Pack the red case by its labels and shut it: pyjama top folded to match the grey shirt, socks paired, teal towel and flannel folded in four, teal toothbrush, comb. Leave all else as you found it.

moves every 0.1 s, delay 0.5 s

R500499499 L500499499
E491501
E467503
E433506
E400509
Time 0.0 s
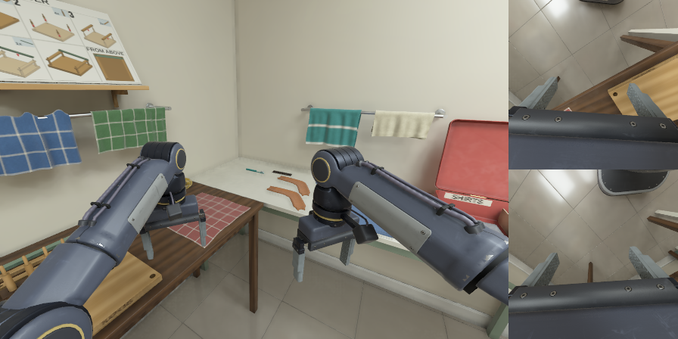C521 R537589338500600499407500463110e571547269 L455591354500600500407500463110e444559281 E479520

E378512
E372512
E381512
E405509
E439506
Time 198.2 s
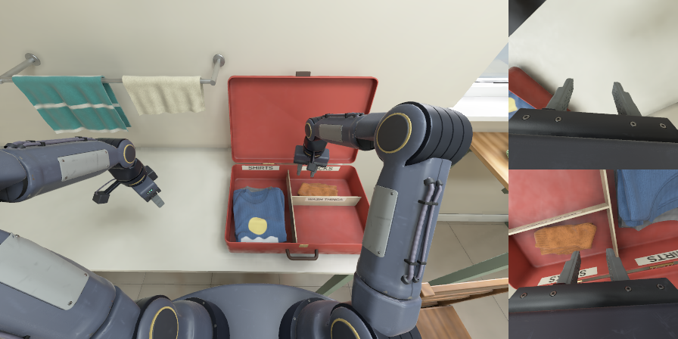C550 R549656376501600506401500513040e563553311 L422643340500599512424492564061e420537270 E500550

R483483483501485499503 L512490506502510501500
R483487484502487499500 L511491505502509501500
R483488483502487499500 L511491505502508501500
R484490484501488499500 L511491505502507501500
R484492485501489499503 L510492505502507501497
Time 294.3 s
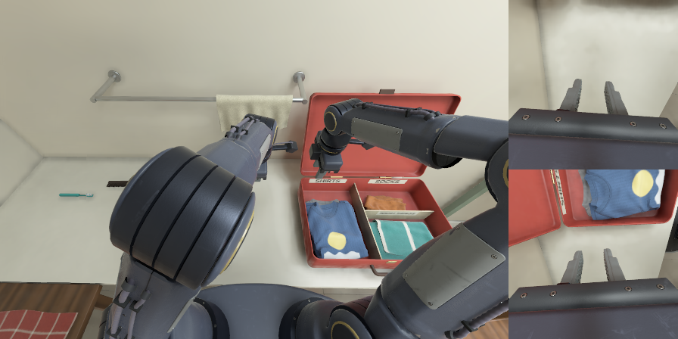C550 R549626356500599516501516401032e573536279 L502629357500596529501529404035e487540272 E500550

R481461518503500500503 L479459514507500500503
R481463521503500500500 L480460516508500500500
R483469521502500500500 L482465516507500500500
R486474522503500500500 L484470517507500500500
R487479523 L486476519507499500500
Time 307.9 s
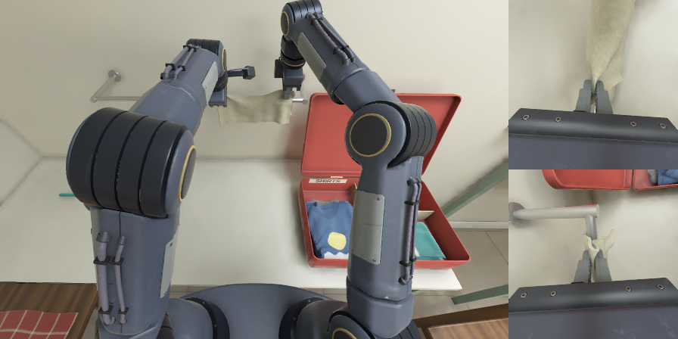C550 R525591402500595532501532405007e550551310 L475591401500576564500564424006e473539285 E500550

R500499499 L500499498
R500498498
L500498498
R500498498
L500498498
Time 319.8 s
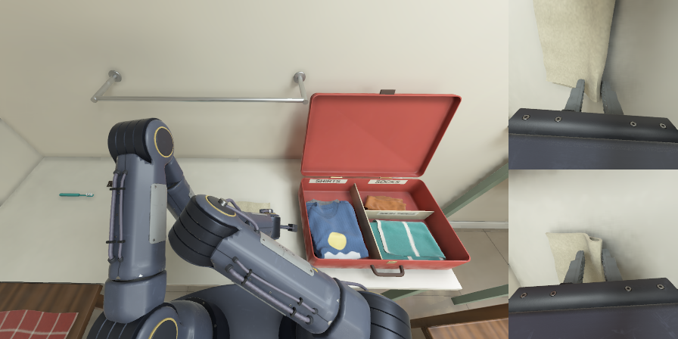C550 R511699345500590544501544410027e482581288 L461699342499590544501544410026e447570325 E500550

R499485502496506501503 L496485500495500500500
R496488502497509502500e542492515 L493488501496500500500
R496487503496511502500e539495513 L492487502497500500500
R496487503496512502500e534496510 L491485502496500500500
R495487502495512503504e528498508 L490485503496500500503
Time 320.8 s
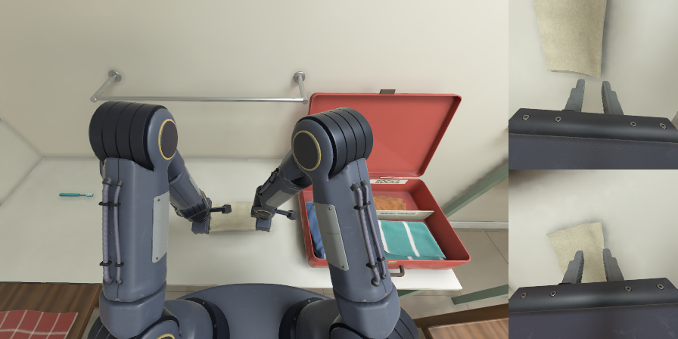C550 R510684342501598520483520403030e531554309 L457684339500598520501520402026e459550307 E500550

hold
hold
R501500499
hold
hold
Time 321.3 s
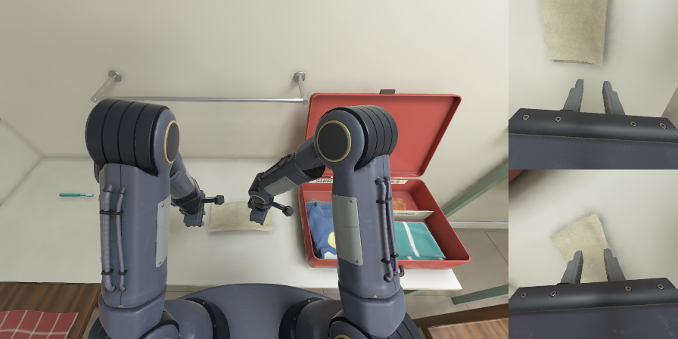C550 R507680343500599513466513407032e539554311 L452678340500599514501514401029e462547304 E500550

hold
R498500500500504500500 L497497500500500501500
R496500502499507501503 L492495500499500501500
R494500503499509501500 L489493501
R493500503499511501504 L487492501499500501500
R492500503499512501500 L486492501498500501500
R492500504498512501506 L485492502498500501503
R492501504498513502500 L484491503498499502500
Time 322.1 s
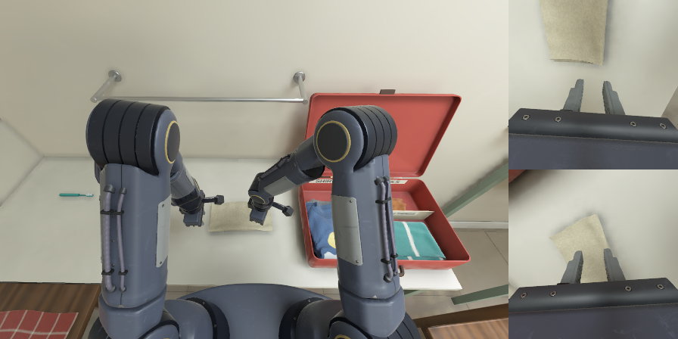C550 R507680343501599513464513408032e538554311 L452678340500599514501514401029e462547303 E500550

R491502504498514502500 L483491503498500502500
R491502504498515501500 L482491503498500501500
R490502505499516501504 L480491504498500501500
R490503505499517502500 L480491505498500502500
R490504505498517502500 L479491505498500502503
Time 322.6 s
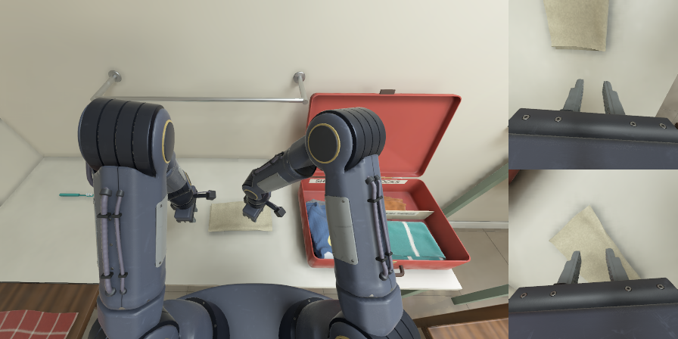C550 R503680346502599510446509416038e536556313 L445674341498599511501511401029e461546302 E500550

R490504505498517502500 L480492505498500502500
R489504505498517502504 L479492506498499503500
R489504506498517501500 L479493506499499503500
R489505506499517501500 L480493507499500503500
R487506505499517501500 L480493507499500503500
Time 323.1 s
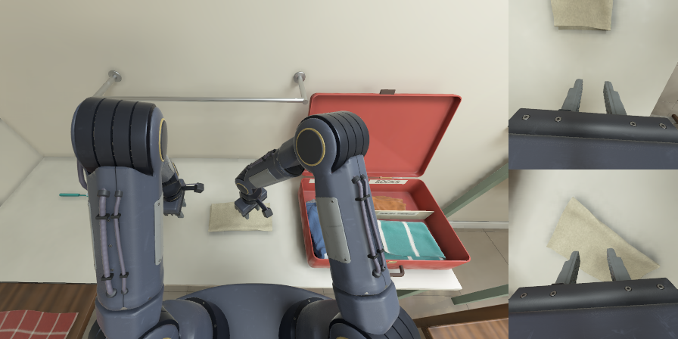C550 R498682348501600507424505435042e532559314 L435670344495600507501507400032e459546302 E500550

R488507505499516500500 L481494507499500503503
R490509505499516500500 L481495507499500503500
R491510504499515501504 L482495508499500503500
R494511502499514501500 L484495508499500503500
R496512501500512500500 L485495507499500503500
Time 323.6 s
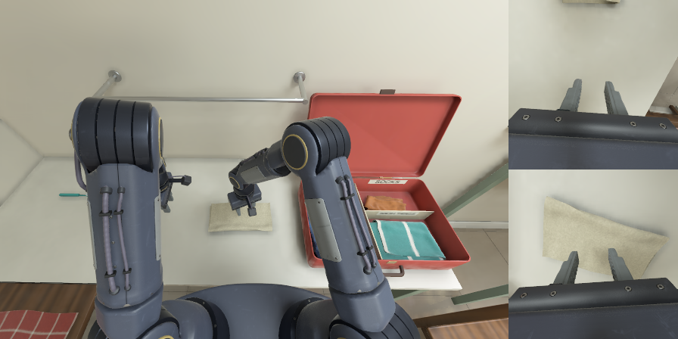C550 R492684352500600503407501463046e526564316 L423666347491600504501504400035e457547304 E500550

R498515500500508500500 L486496506
R500518499500504500500 L487497506499500502500
R502521500 L489497506
R501521500 L491497505500500502500
R501514499 L495498502
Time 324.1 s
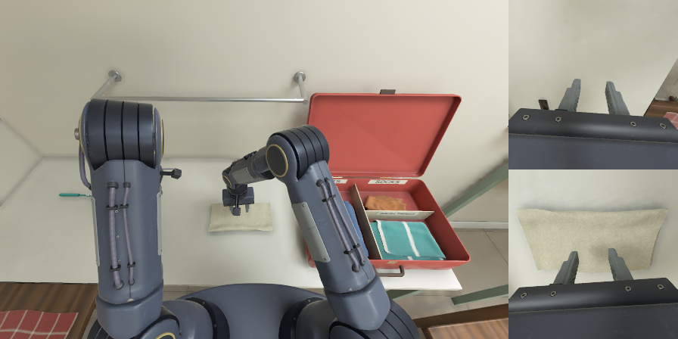C550 R486690354500600500400500491046e520570318 L413663352486599501501502400038e456550307 E500550

hold
hold
hold
hold
hold
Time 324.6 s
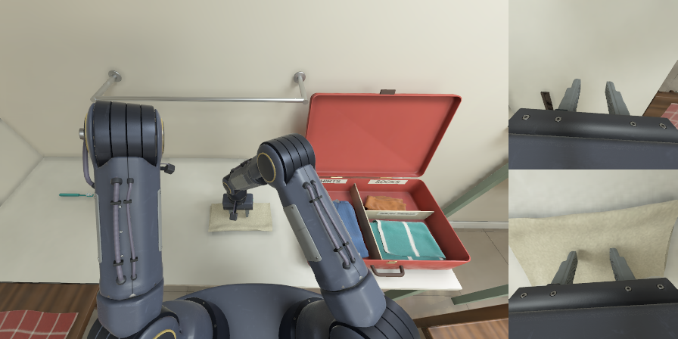C550 R486700355501600500400501499050e516577320 L406662355483598500501500400038e454552310 E500550

hold
L502499499
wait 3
R501500499
R501501499
R501502499
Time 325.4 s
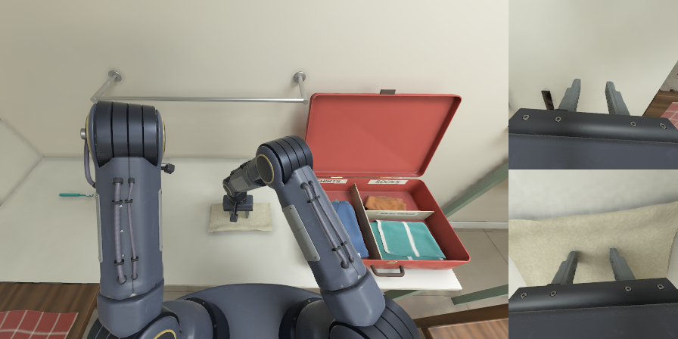C550 R486701355500600500400500499050e516578321 L406662356482598500501500400038e454552310 E500550

R500502499
R500502499
R501502499
R501502499
hold
R501501499
R501502499
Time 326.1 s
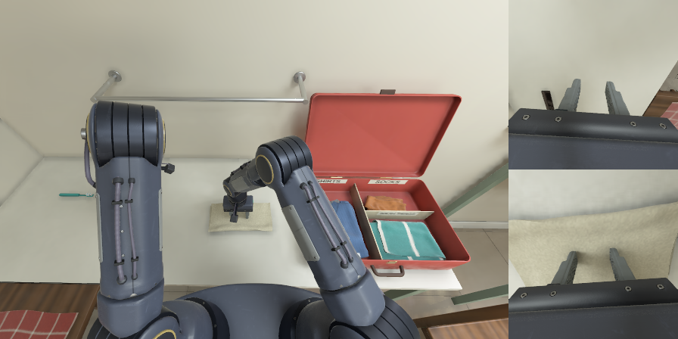C550 R486702355500600500400500499050e515579321 L406662356482598500501500400038e454552310 E500550

hold
hold
R501501499500500500493
hold
R501502499
R501502499500500500504
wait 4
R501502499500500500492
hold
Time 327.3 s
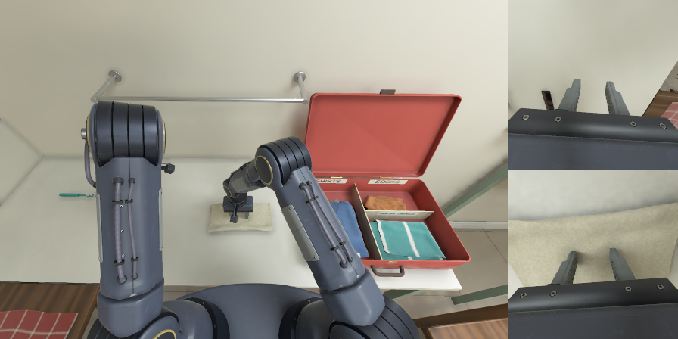C550 R486703355500600500400500499050e515579321 L406662356482598500501500400038e454552310 E500550

hold
R501501499
R501501499500500500504
R501502499
R501502499500500500495
hold
R501502499500500500494
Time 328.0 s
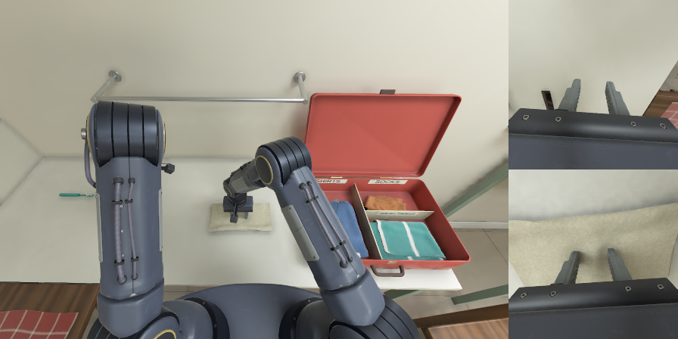C550 R486703355500600500400500499038e515580321 L406662356482598500501500400038e454552310 E500550

hold
hold
hold
R501502498500500500493
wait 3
R501502498500500500494
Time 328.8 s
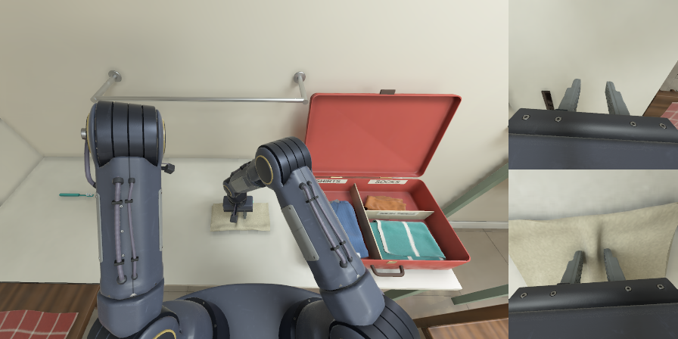C550 R486703355500600500400500499032e515580321 L406662356482598500501500400038e454552310 E500550

hold
R502502498500500500492
hold
R502502499500500500493
R502502498499500500493
R502502498499500500494
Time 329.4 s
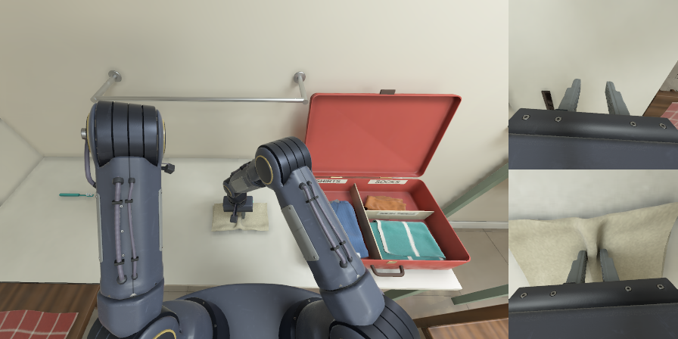C550 R486703355500600500400500499021e515579321 L406662356482598500501500400038e454552310 E500550

R502502499500500500494
R502502499500500499495
hold
R502502498500500500500
hold
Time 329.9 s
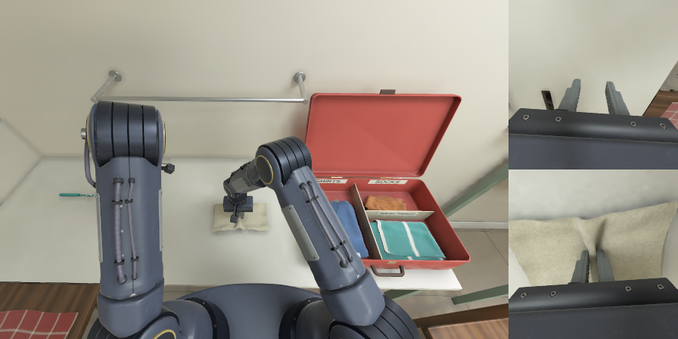C550 R486703355500600500400500499012e516579321 L406662356482598500501500400038e454552310 E500550

hold
hold
hold
hold
R501495499
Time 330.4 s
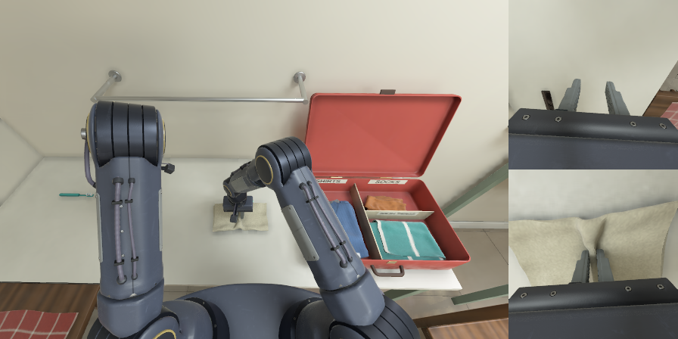C550 R486703355500600500400500499011e515579321 L406662356482598500501500400038e454552310 E500550

R502490498
R502486498
R501483499
R501479499
R501478499500500499500
R501476499
R501475498
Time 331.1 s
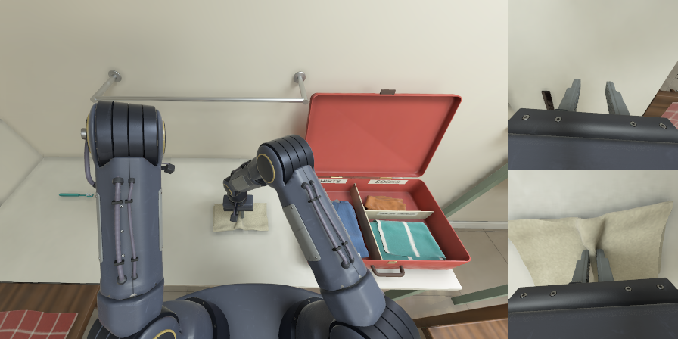C550 R486700354500600500400500499011e516578321 L406662356482598500501500400038e454552310 E500550

R500473498
R500472499
R501471499
R501471498
R503470498
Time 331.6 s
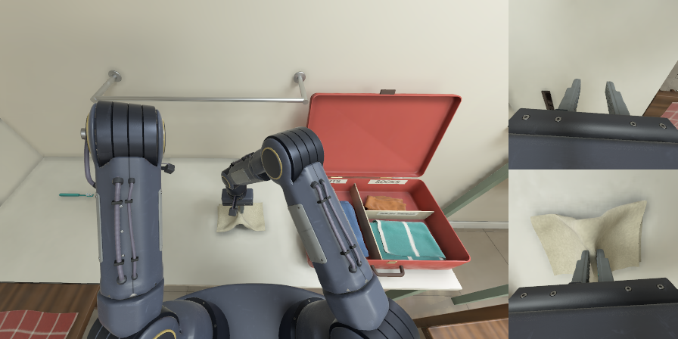C550 R486689354501600500400501499011e518570317 L406662356482598500501500400038e454552310 E500550

R506470497
R510470496
R512470495
R514473494
R515475494
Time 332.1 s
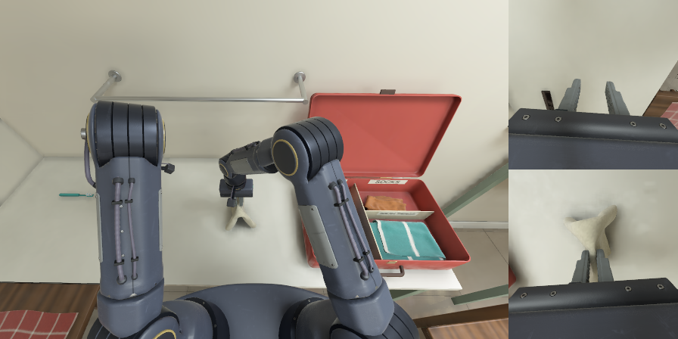C550 R486674354501600500400501499011e522561312 L406662356482598500501500400038e454552310 E500550

R516478494
R516479495
R517481494
R518483494
R519485494
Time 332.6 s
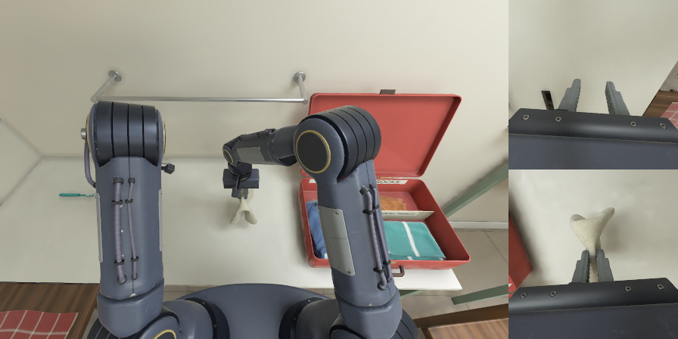C550 R492659352501600500400501499011e530551305 L406662356482598500501500400038e454552310 E500550

R519486494
R518488494
R517490495
R516492495
R514493496
